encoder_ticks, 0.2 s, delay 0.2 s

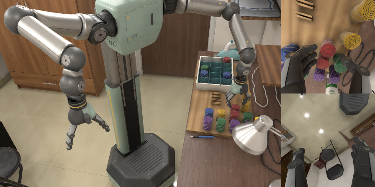R joints -11 118 2 106 -72 24 23, 420 -524 1187, 0 0 -100, 0 100 0, 126, tips 0 -75 145, 23 74 147, 0 74 147, -23 74 147. L joints 75 50 -107 84 -60 -7 -10, 516 350 877, 1 0 -100, 69 72 1, 61, tips 0 40 145, 23 -37 146, 0 -38 146, -23 -38 146. Torso joints 886. Base. Camera 1081 -757 1880, -63 47 -61, 64 76 -7
1919,3396,2076,3251,1228,2321,2311,126,0,-75,145,23,74,147,0,74,147,-23,74,147,2905,2617,825,3009,1364,1968,1938,61,0,40,145,23,-37,146,0,-38,146,-23,-38,146,886,0,0,2048

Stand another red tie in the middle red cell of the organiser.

1918,3396,2076,3251,1228,2321,2311,126,0,-75,145,23,74,147,0,74,147,-23,74,147,2891,2612,823,2996,1378,1966,1930,61,0,41,145,23,-38,146,0,-39,146,-23,-38,146,886,0,0,2048
